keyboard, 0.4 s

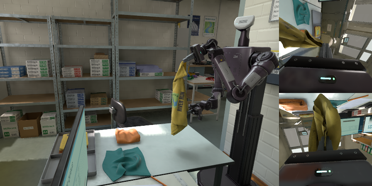R 309 431 1154, -89 18 -43, 43 0 -90, 5. L 295 65 1158, -85 47 -23, -46 -88 -12, 0. Base. Camera 662, 0 24 97, 100 -2 0

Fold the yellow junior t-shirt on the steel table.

R> d3 r3 w10 i3 q1 x5 L> d1 s2
